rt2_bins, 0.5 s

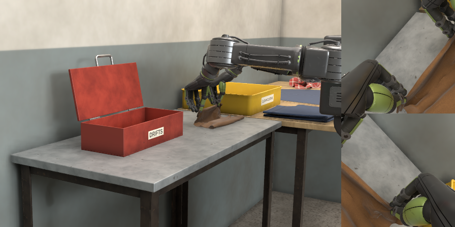R 611 -180 60, 0 0 -100, 97 26 0, 0, tips 15 42 124, 22 51 126, 5 50 125, -13 47 121, -28 49 109. L 599 -8 65, 0 0 -100, -97 26 0, 0, tips 15 -39 125, 22 -49 125, 4 -46 125, -12 -47 122, -28 -49 110. Base. Camera -322 1653 383, 52 -83 -18, -85 -53 1

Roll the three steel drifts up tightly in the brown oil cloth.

0 57 128 127 129 128 128 254 128 128 128 128 128 128 128 128 128 128 128 128 128 128 128 65 128 123 128 128 128 255 128 128 128 128 128 128 128 128 128 128 128 128 128 128 128 128 128 128
